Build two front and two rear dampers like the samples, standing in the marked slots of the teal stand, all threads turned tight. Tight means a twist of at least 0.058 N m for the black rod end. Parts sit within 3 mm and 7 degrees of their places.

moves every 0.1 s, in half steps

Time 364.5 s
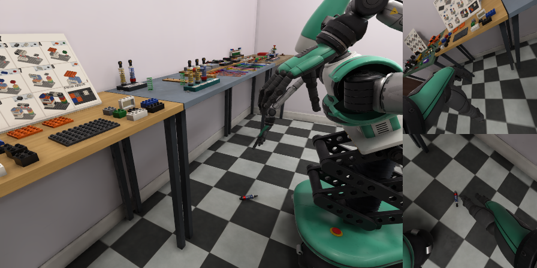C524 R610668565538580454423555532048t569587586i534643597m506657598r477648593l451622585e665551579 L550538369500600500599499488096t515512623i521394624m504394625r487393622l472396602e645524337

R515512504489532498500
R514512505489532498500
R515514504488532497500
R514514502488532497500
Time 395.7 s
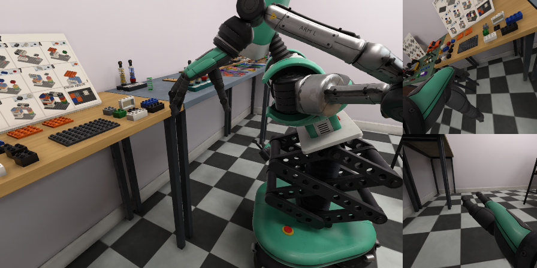C524 R602686584478565573579467553049t568587587i534646593m505657598r477648593l450624582e641601517 L500538373501600500599499488096t515512623i521394624m504394625r487393622l472396602e595524340

R384506495503446573500e512492503
R379506476490444573500e512490509
R383510455476444571500e513490510
R395516431461446565500e514488509
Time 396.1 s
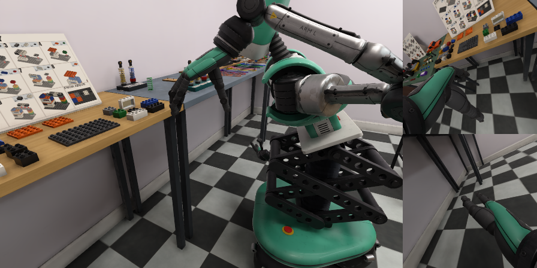C524 R575688577424544548558512581049t568587587i534646593m505657598r477648593l450624582e643599518 L500538373500600500599500488096t515512623i521394624m504394625r487393622l472396602e595524340

R412526411450448553500e514490509
R430534395439450542500e514488512
R455542384431454525500e512488513
R478544381427460510500e514486515
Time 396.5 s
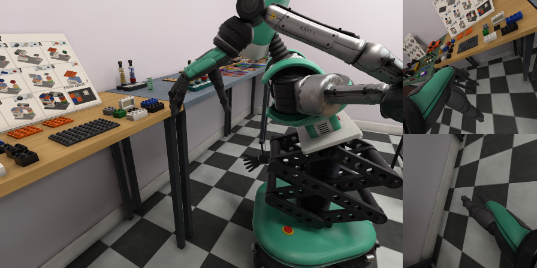C524 R561695553405532501521560577049t568587587i534646593m505657598r477648593l450624582e645597520 L499537373500600500599500488096t515512623i521394624m504394625r487393622l472396602e594524341

R500544387430466493500e512486516
R524544399436470478500e513486518
R541540419447474467500e512486519
R557538439459478459500e510488520
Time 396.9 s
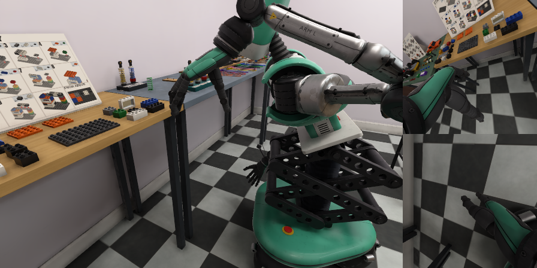C524 R567704532414540468521585549049t568587587i534646593m505657598r477648593l450624582e648595523 L500538373501600500599499488096t515512623i521394624m504394625r487393622l472396602e595524340

R568534464471484452500e509488521
R576528480480490450500e507488520
R579524498490494450500e507488520
R576518510497498452500e505490516
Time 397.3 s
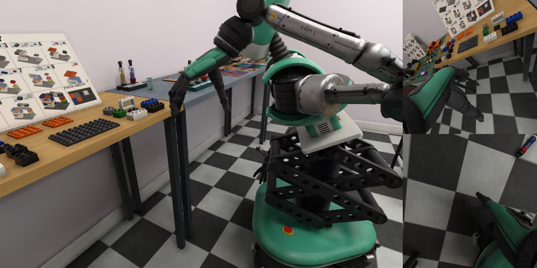C524 R581710528432559457545580540049t568587587i534646593m505657598r477648593l450624582e649592526 L500537373500600500599500488096t515512623i521394624m504394625r487393622l472396602e595524340

R571512521503502455500e505492514
R562504526508504461500e504492512
R554502525509504468500e503494510
R540498523509502476500e502494509
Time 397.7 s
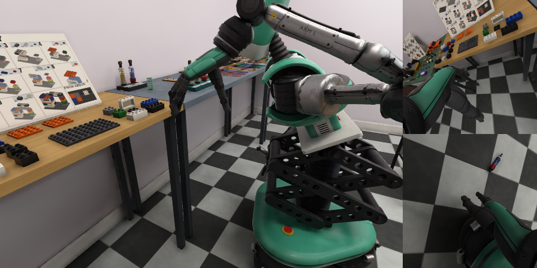C524 R597713533452579462568561541049t568587587i534646593m505657598r477648593l450624582e650591529 L500538373500600500599500488096t515512623i521394624m504394625r487393622l472396602e594524340

R529498518508502484500e501498504
R517498512506502491500e501498502
R509500506
hold
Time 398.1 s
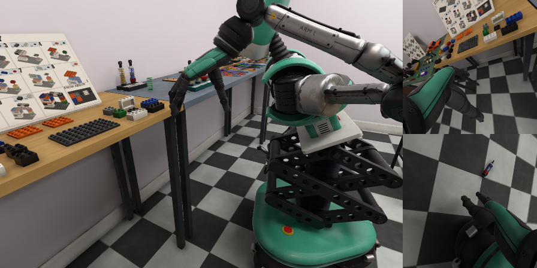C524 R600713535457583465572555542049t568587587i534646593m505657598r477648593l450624582e651590530 L500538373500600500599500488096t515512623i521394624m504394625r487393622l472396602e595524340

R500500500
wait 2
B498498500
B494493500
B488485500
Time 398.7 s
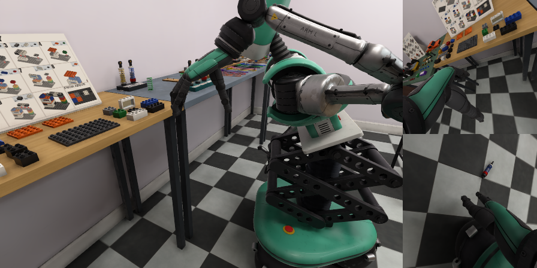C524 R602713536457583465572555543049t568587587i534646593m505657598r477648593l450624582e652590530 L501538374501600500599499488096t515512623i521394624m504394625r487393622l472396602e596524341

R500500500500500500500 B483478500
B477472500
B473467500
B469462500
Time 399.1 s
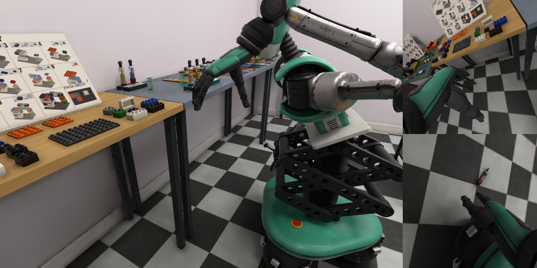C524 R615713545457583465572555543049t568587587i534646593m505657598r477648593l450624582e664590538 L515538382501600500599499488096t515512623i521394624m504394625r487393622l472396602e608524349

B466458501
B464456501
B462454500
B462453500
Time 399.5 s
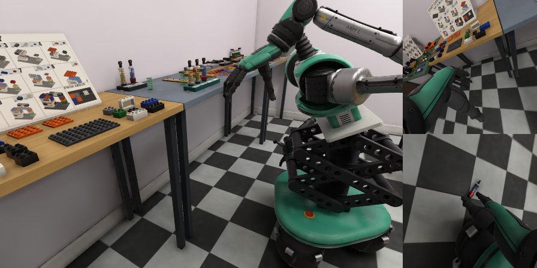C524 R636713558457583465572555543049t568587587i534646593m505657598r477648593l450624582e683590551 L535538396501600500599499488096t515512623i521394624m504394625r487393622l472396602e628524362

B462453500
B463455500
B465458500
B468461501
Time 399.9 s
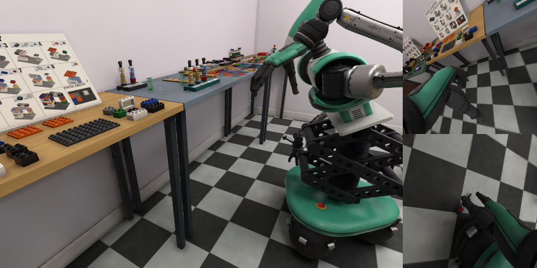C524 R656713571457583465572555543049t568587587i534646593m505657598r477648593l450624582e704590564 L556537409500600500599500488096t515512623i521394624m504394625r487393622l472396602e648524375

B472465501
B476471500
B481477500
B487484500
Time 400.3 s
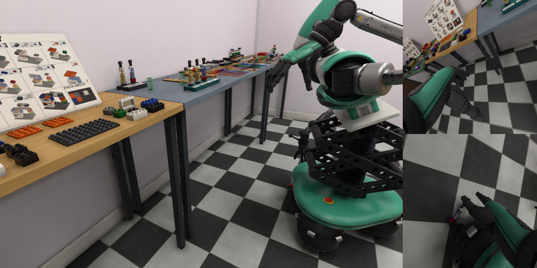C524 R668713580457583465572555543049t568587587i534646593m505657598r477648593l450624582e718590573 L568537417500600500599500489096t515512623i521394624m504394625r487393622l472396602e662524384

B493490500
hold
hold
hold
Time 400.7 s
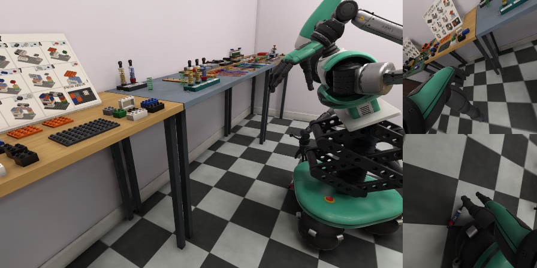C524 R670713581457583465572555543049t568587587i534646593m505657598r477648593l450624582e720590575 L569538418501600500599499488096t515512623i521394624m504394625r487393622l472396602e665524386

hold
hold
R499510498
R496524495
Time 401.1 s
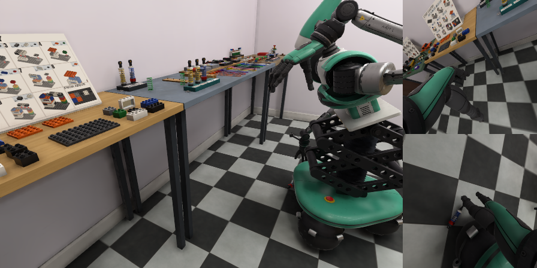C524 R670714581457583465572555543049t568587587i534646593m505657598r477648593l450624582e720591575 L570538418500600500599500488096t515512623i521394624m504394625r487393622l472396602e665524386

R491542492
R489556488
R486564488
R488564487499498498500
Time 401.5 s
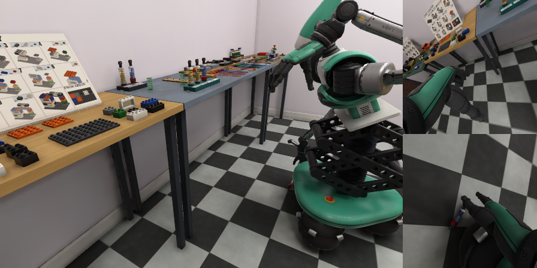C524 R667726578457583465571555543049t568587587i534646593m505657598r477648593l450624582e712598572 L570538418501600500599499488096t515512623i521394624m504394625r487393622l472396602e665524386

R489564488
R489560488
R490548490500500500500
R492532493
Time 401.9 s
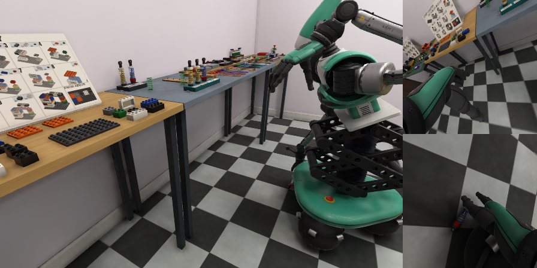C524 R665738576457583464571556543049t568587587i534646593m505657598r477648593l450624582e699606569 L570538418500600500599499488096t515512623i521394624m504394625r487393622l472396602e665524386

R498516497
hold
hold
hold
R497500500
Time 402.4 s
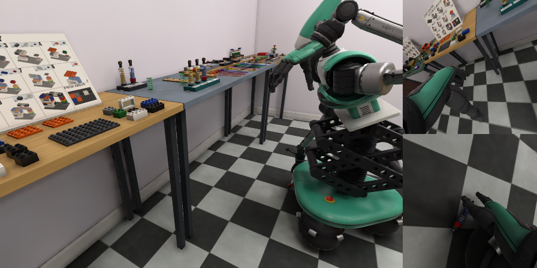C524 R665739576457583464571556543049t568587587i534646593m505657598r477648593l450624582e697607569 L570538418500600500599499488096t515512623i521394624m504394625r487393622l472396602e665524386

R496502498
R493504498
R494504495
R492504496500502500500
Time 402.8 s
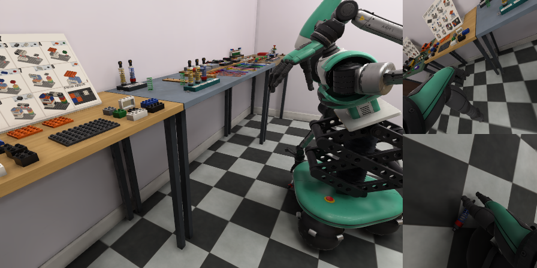C524 R663740575457583464571556543049t568587587i534646593m505657598r477648593l450624582e695608568 L570538418501600500599499488096t515512623i521394624m504394625r487393622l472396602e665524386

R492504496
R492504496
R494504495
R494504495
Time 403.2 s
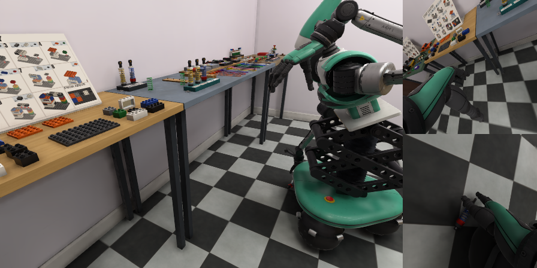C524 R662741574457583464572555542049t568587587i534646593m505657598r477648593l450624582e693609567 L570538418500600500599499488096t515512623i521394624m504394625r487393622l472396602e665524386

R492502496
R492502496500502500500
R495504496
R495506496
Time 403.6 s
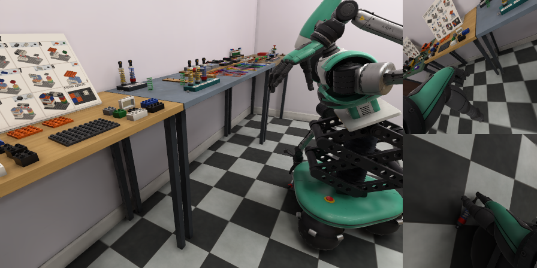C524 R660742573457583465572555542049t568587587i534646593m505657598r477648593l450624582e692609567 L570538418500600500599499488096t515512623i521394624m504394625r487393622l472396602e665524386

R496506498
R496506498
R499508498
R500498500
